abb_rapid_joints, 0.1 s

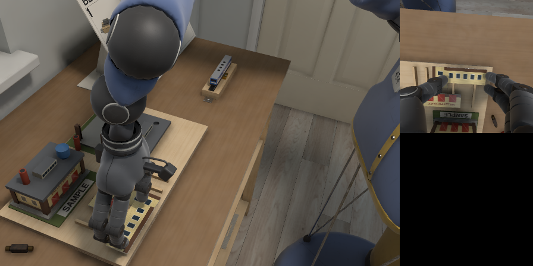R joints 114 -2 -106 93 -71 23 113, 679 236 65, 0 1 -100, 30 95 1, 81, tips 0 -52 177, 15 51 178, -15 51 178. Torso joints 499. Camera 562 670 667, 0 -74 -67, -100 -6 6
MoveAbsJ [114.5,-2.0,-106.3,92.9,-71.1,23.1,113.0], vmax, fine, tool0;
g_MoveTo 80.9;
Set_thumb [0.0,-52.4,176.7];
Set_index [15.2,51.0,178.5];
Set_middle [-15.2,51.1,178.3];
Set_torso [499.1];

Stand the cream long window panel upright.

MoveAbsJ [115.9,-1.3,-107.0,93.7,-69.0,24.0,105.7], vmax, fine, tool0;
g_MoveTo 60.0;
Set_thumb [0.0,-40.4,176.7];
Set_index [15.2,39.0,178.5];
Set_middle [-15.2,39.1,178.3];
